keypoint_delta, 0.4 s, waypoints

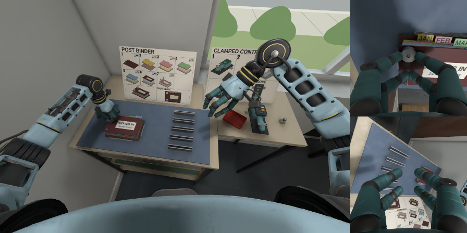R 131 376 272, -53 82 -21, -76 -57 -31, 19, tips 19 -18 131, 19 18 131, -19 18 131, -19 -18 131. L -337 582 369, -1 100 -9, 100 0 -9, 19, tips 18 17 131, 19 -18 131, -19 -5 127, -19 7 127. Base. Camera 651, 0 84 55, 100 0 0

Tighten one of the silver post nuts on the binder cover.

R500500500496497499503503502t500500500i500500500m500500500r500500500 L493500506452499494513500531t500486495i500521491m500507496r500493497 B500500500
